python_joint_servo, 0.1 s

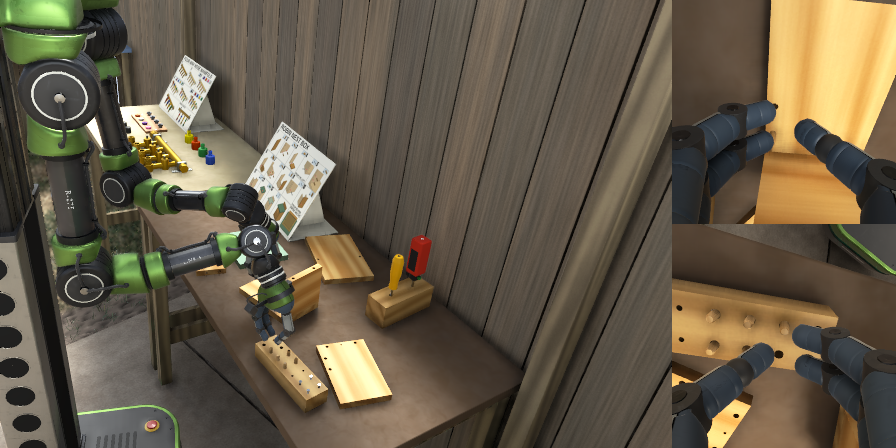R joints -5 -6 109 -33 -80 -124, 461 -245 938, 0 0 -100, -62 78 0, 13, tips 0 -15 145, 12 14 147, -12 14 147. L joints -37 4 99 -34 -83 -111, 476 -10 950, 5 -10 -99, 85 53 -1, 13, tips 0 16 145, 12 -14 147, -12 -14 147. Torso joints 759. Base. Camera 257 -1195 1781, 28 83 -48, 96 -26 11
right.servo_j([-0.095, -0.112, 1.905, -0.582, -1.399, -2.162])
right.gripper.move(0.013)
right.move_thumb(0.000, -0.015, 0.145)
right.move_index(0.012, 0.014, 0.147)
right.move_middle(-0.012, 0.014, 0.147)
left.servo_j([-0.650, 0.073, 1.736, -0.601, -1.457, -1.929])
left.gripper.move(0.013)
left.move_thumb(0.000, 0.016, 0.145)
left.move_index(0.012, -0.014, 0.147)
left.move_middle(-0.012, -0.014, 0.147)
torso.move(0.759)
base.move(0.000, 0.000, 0.000)

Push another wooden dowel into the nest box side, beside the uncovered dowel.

right.servo_j([-0.096, -0.114, 1.884, -0.584, -1.380, -2.149])
right.move_thumb(0.000, -0.016, 0.145)
right.move_middle(-0.012, 0.015, 0.147)
left.move_thumb(0.000, 0.015, 0.146)
